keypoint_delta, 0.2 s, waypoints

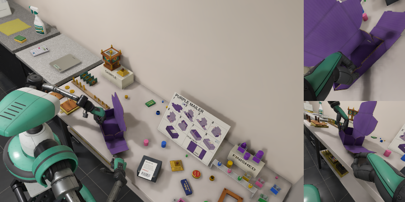R -164 1417 835, -38 87 31, 22 -24 95, 0, tips 33 78 94, 28 109 121, 5 40 64, -10 38 58, -22 37 54. L -281 1364 1133, -6 100 -3, -98 -7 -18, 0, tips 15 -40 124, 21 -53 126, 5 -50 123, -13 -46 121, -27 -49 109. Base. Camera 2267, 4 71 71, 100 -5 0

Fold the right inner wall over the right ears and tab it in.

R500499501t500501501i500501500m500500500r500500500l500500500 L500506500498500499498501499t503467483i498525487m500505497r501505497l500500500 B500500500
